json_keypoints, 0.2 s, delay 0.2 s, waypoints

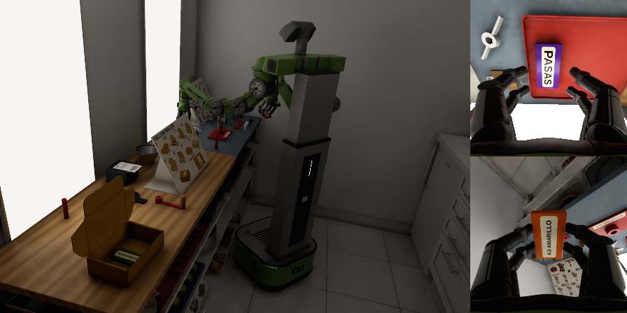R 392 -130 172, 37 0 -93, 0 100 0, 44, tips 18 -29 147, 18 31 146, -18 31 146, -18 -30 147. L 651 356 78, 4 1 -100, -62 78 -2, 65, tips 19 41 147, 18 -41 146, -18 -41 147, -18 41 147. Base. Camera -1322 1453 848, 72 -57 -40, -59 -80 8
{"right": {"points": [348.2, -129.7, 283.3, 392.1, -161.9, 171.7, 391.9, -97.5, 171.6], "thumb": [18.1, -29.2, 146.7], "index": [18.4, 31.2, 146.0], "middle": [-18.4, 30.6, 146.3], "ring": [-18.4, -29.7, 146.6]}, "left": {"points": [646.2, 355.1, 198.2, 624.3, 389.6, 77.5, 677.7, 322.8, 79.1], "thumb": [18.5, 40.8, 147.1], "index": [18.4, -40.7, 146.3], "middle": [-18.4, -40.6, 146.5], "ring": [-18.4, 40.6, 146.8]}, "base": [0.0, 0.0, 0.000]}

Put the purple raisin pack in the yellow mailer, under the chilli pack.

{"right": {"points": [348.0, -130.1, 283.1, 392.2, -155.2, 171.5, 392.4, -105.1, 171.6], "thumb": [18.1, -14.8, 143.2], "index": [18.4, 10.7, 140.7], "middle": [-18.4, 9.6, 141.3], "ring": [-18.4, -8.8, 140.6]}, "left": {"points": [645.4, 355.7, 182.6, 624.7, 390.5, 61.8, 678.2, 323.5, 63.8], "thumb": [18.5, 40.9, 147.1], "index": [18.4, -41.0, 146.3], "middle": [-18.4, -40.9, 146.5], "ring": [-18.4, 41.0, 146.2]}, "base": [-0.1, 0.0, -0.001]}
